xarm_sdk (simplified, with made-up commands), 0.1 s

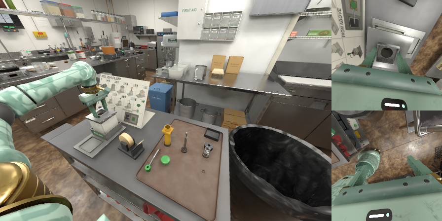R 355 -446 298, 0 0 -100, 0 -100 0, 110. L 393 599 157, 1 0 -100, -99 -12 -1, 54. Base. Head 31 34. Camera 160 47 497, 71 43 -56, 52 -85 0
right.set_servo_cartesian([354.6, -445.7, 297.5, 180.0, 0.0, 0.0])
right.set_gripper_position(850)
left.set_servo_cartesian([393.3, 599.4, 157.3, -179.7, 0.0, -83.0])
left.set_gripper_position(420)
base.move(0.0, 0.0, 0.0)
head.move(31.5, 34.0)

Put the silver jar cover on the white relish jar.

right.set_servo_cartesian([354.6, -446.0, 297.4, 180.0, 0.0, 0.0])
left.set_servo_cartesian([393.0, 599.4, 152.7, -179.6, 0.1, -83.0])
left.set_gripper_position(374)
head.move(31.3, 34.0)
